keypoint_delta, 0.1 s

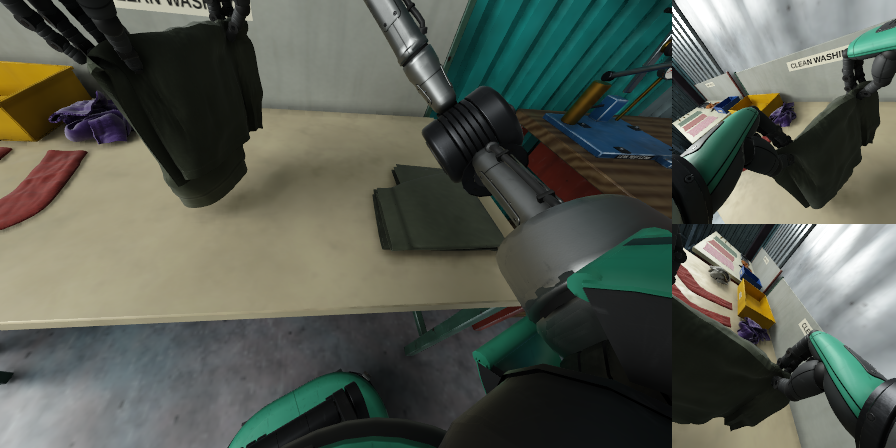R -186 98 510, -34 91 22, -86 -40 32, 4, tips 18 31 125, 23 50 125, 4 51 126, -13 47 121, -28 88 110. L -245 96 329, -4 91 42, 73 31 -61, 4, tips 13 -31 125, 24 -49 125, 6 -51 127, -13 -48 122, -27 -49 109. Base. Head -26 40. Camera 1223, 7 77 63, 100 -9 0

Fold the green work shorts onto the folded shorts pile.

R484500505490497505497500499t500526490i496485493m501493496r500500501l501501500 L502501497491495509495498501t505469489i494516493m499511494r500500499l499500500 B500500500
